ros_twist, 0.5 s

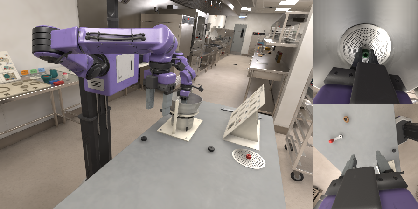R 482 -396 323, 1 0 -100, -94 34 -1, 60. L 471 104 126, 0 0 -100, -6 100 0, 21. Base. Camera 668 -919 567, -32 87 -38, 93 37 6

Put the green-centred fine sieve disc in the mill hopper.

right_twist: {linear: {x: 0.000, y: 0.000, z: 0.000}, angular: {x: 0.00, y: 0.00, z: 0.00}}
right_gripper: {position: 0.060}
left_twist: {linear: {x: -0.002, y: 0.000, z: -0.005}, angular: {x: 0.00, y: 0.00, z: 0.00}}
left_gripper: {position: 0.042}
cmd_vel: {linear: {x: 0.000, y: 0.000}, angular: {z: 0.000}}
